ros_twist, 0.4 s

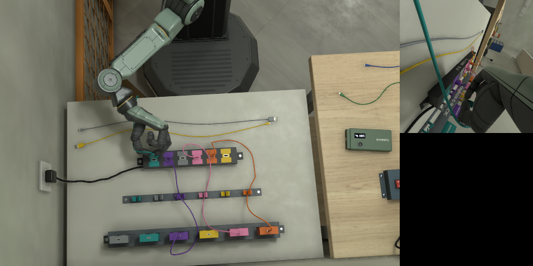R 604 -182 933, 94 -3 -34, 0 100 -9, 1, tips 23 41 130, 25 67 131, 8 54 76, -14 52 67. Base. Camera 808 -53 2269, -20 1 -98, 5 100 0

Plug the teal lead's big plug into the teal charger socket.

twist: {linear: {x: 0.014, y: 0.000, z: -0.030}, angular: {x: 0.00, y: 0.00, z: 0.00}}
gripper: {position: 0.000}
thumb: {thumb_x: -0.002, thumb_y: -0.010, thumb_z: 0.006}
index: {index_x: -0.002, index_y: 0.009, index_z: 0.005}
middle: {middle_x: 0.000, middle_y: 0.000, middle_z: 0.000}
ring: {ring_x: 0.000, ring_y: 0.000, ring_z: 0.000}
cmd_vel: {linear: {x: 0.000, y: 0.000}, angular: {z: 0.000}}
